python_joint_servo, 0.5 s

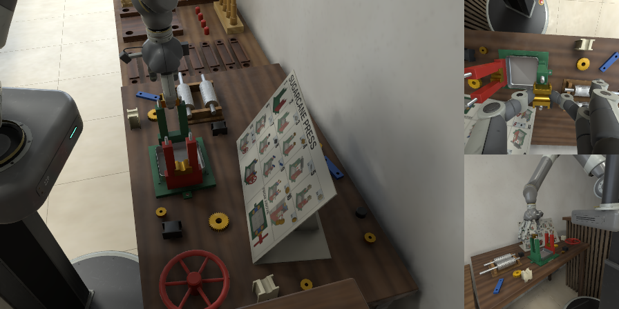R joints -28 29 34 124 -39 40 -38, 290 370 209, -1 0 -100, -34 94 0, 26, tips 0 -25 175, 30 102 174, 0 24 177, -30 94 176. Torso joints 883. Base. Camera 532 -427 845, -6 68 -73, 100 9 0
arm.servo_j([-0.484, 0.514, 0.601, 2.162, -0.679, 0.705, -0.658])
arm.gripper.move(0.026)
arm.move_thumb(0.000, -0.025, 0.175)
arm.move_index(0.030, 0.102, 0.174)
arm.move_middle(0.000, 0.024, 0.177)
arm.move_ring(-0.030, 0.094, 0.176)
torso.move(0.883)
base.move(0.000, 0.000, 0.000)

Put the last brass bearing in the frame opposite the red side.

arm.servo_j([-0.503, 0.540, 0.578, 2.163, -0.698, 0.675, -0.629])
arm.gripper.move(0.011)
arm.move_thumb(0.000, 0.002, 0.163)
arm.move_index(0.030, 0.108, 0.170)
arm.move_middle(0.000, -0.018, 0.155)
